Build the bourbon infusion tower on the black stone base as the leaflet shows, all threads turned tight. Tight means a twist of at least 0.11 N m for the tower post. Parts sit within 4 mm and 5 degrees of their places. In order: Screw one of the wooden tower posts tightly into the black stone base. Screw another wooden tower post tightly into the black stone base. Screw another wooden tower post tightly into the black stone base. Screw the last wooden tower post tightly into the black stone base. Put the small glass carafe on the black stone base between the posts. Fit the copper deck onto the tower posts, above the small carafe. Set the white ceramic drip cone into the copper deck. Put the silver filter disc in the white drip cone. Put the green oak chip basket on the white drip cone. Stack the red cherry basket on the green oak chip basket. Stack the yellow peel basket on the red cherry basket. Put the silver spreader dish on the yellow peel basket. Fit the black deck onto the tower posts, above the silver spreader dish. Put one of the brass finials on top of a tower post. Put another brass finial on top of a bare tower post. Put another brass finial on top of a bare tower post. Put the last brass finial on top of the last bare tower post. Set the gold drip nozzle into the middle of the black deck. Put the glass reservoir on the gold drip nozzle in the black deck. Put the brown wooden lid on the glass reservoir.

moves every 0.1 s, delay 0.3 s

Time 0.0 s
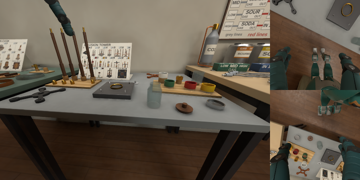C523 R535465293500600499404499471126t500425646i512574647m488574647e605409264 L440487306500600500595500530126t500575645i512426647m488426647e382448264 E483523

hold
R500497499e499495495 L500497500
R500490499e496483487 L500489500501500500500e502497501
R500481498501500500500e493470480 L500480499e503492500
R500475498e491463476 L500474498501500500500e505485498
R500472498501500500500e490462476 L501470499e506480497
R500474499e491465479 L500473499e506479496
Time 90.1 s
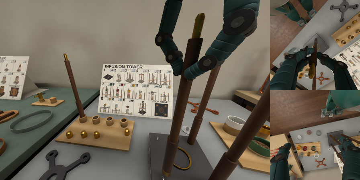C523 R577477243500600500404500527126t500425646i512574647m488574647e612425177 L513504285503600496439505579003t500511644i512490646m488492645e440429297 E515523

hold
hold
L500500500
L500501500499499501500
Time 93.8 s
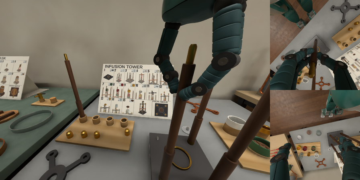C523 R577477243500600500404500527126t500425646i512574647m488574647e612425177 L513511285500600494438505579003t500511644i512490646m488493645e443433299 E515523

L503500500502546499500t500489495i500514494m500502499
L504500499502554499500i500513494
L504500499502557498500
L504500499502557498500
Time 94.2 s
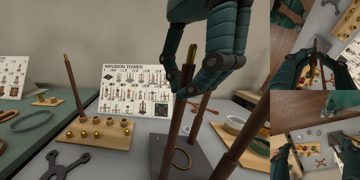C523 R577477243500600500404500527126t500425646i512574647m488574647e612425177 L513511284499600496469503595003t500512644i512490646m488492646e443435299 E515523

L504500499501558498500
L504500499501559499500
L504500499500558500500
L503500498500558500500t500491496i500513494e502508502
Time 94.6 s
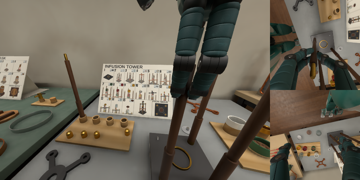C523 R577477243500600500404500527126t500425646i512574647m488574647e612425177 L514511284500600499548501588004t500511644i512489646m488492646e443440301 E515523

L503500498500558499500
L503500498501558499500
L502500498501559499500
L502500499500559499500t500492496i500515494
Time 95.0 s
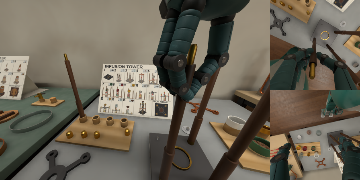C523 R577477243500600500404500527126t500425646i512574647m488574647e612425177 L514511284500600499598501521004t500510644i512488646m488491646e444445303 E515523

L502500499500558500500
L502500499500558499500
L502500500500558499500
L502500500500558499500e500506501
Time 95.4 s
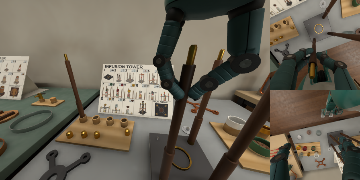C523 R577477243500600500404500527126t500425646i512574647m488574647e612425177 L514511283500600500580500440004t500510644i512488646m488490646e443449304 E515523

L502500500501559500500
L502500500501559499500
L502500500500558499500
L502500500500558500500
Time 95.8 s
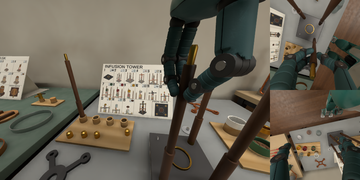C523 R577477243500600500404500527126t500425646i512574647m488574647e612425177 L513511283500600500508500400004t500511644i512489646m488491646e443453305 E515523

L502500500500558500500
L502500500500557500500
L502500500500549500500
L502500499500538500500t500489495m500501500
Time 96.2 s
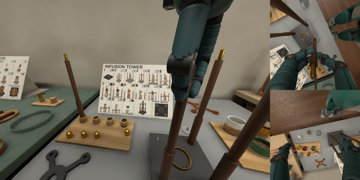C523 R577477243500600500404500527126t500425646i512574647m488574647e612425177 L513511283500600500430500429004t500512644i512490646m488492645e442456305 E515523

L502499499500522500500
hold
L502500499500502499500
hold
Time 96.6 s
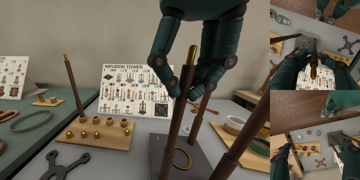C523 R577477243500600500404500527126t500425646i512574647m488574647e612425177 L513512284500600500400500492004t500512644i512490646m488493645e442459305 E515523

hold
L502500498500499500500t500491497i500509497
L502500497500496500500t500497499i500503499
L502500497500490500500t500501500i500499500m500499500
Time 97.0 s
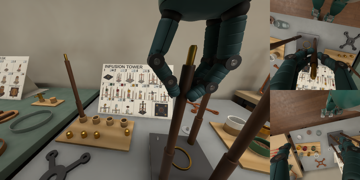C523 R577477243500600500404500527126t500425646i512574647m488574647e612425177 L513512284501600500400501499004t500512644i512490646m488493646e442460306 E515523

L502500497499483500500t500502500i500498500m500498500
L502500497499474500500t500503500i500496500m500496500
L501500497499466500500i500496500m500496500e501493499
L500500498500456500500t500501499
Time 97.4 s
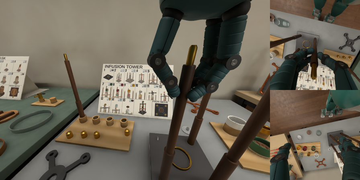C523 R577477243500600500404500527126t500425646i512574647m488574647e612425176 L513511284500600500400500491005t500514645i512490646m488492646e442459305 E515523

L500500499500448500500
L500500499499446500500t500499500
L501500499499445500500
L501500499500445500500e501490498
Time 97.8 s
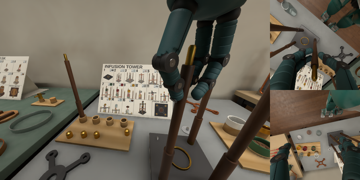C523 R577477243500600500404500527126t500425646i512574647m488574647e612425177 L513511283500600500417500445013t500517645i512486646m488487646e443457305 E515523

L501500499500445500500t500499500m500503499
L501500500500445500500
L501500500500445500500m500505498
L501499500500445500500e500489498
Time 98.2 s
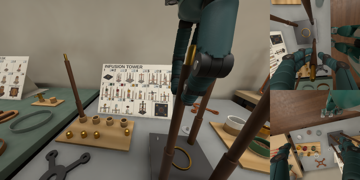C523 R577477243500600500404500527126t500425646i512574647m488574647e612425177 L513512283500600500483500401014t500516645i512486646m488485647e443454305 E515523

L501500500499444500500m500505498
L501500500500445499500m500505499
L501500500500445500500
L501500501500445500500m500504499e500489497
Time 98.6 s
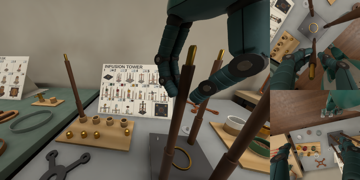C523 R577477243500600500404500527126t500425646i512574647m488574647e612425177 L514512283500600500561500421012t500516645i512486646m488486646e443450304 E515523

L500500501500445500500
L500500501500445500500
L500500500500445500500
L500500501500445500500i500502499m500499500e500488497
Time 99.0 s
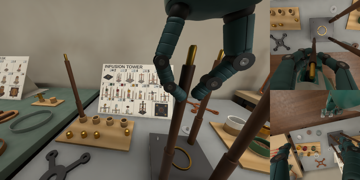C523 R577477243500600500404500527126t500425646i512574647m488574647e612425177 L514512283500600500600500491011t500516645i512485646m488489645e443446303 E515523

L499500501500445500500m500497501
L499500500500445499500
L499499500500445500500i500501500
L499500500500444500500e501486494
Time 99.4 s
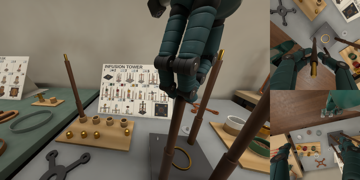C523 R577477243500600500404500527126t500425646i512574647m488574647e612425177 L514512283500600500574500567010t500516645i512485646m488491645e443442302 E515523

L499500500500445500500i500499500
L499500500500445500500
L499501500499446500500t500499499
L499500499500454500500
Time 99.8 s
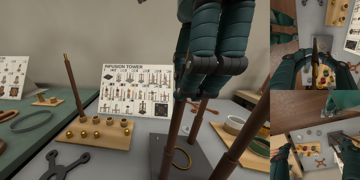C523 R577477243500600500404500527126t500425646i512574647m488574647e612425177 L514511284500600500501500600011t500516645i512486646m488488646e444437300 E515523

L499500499500465500500e501489495
L500500499500480500500
hold
Lt500498499
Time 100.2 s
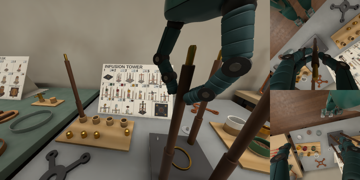C523 R577477243500600500404500527126t500425646i512574647m488574647e612425177 L513512284500600500431500573012t500516645i512486645m488488646e444432298 E515523

hold
L500500500t500502501i500502501m500502501
L500500503500501499500
L499500505500502499500i500503501
L499500504500505500500i500499500m500501500
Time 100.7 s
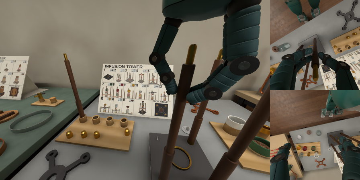C523 R577477243500600500404500527126t500425646i512574647m488574647e612425177 L513511283500600500420500560012t500516644i512486645m488488646e445430297 E515523

L500499502500508500500t500493498i500504498m500505498
L500500502500514500500t500485494i500512495m500511495
L500500502501522500500t500478489i500518492m500516492
L500500501501532500500t500481490i500520491m500514493
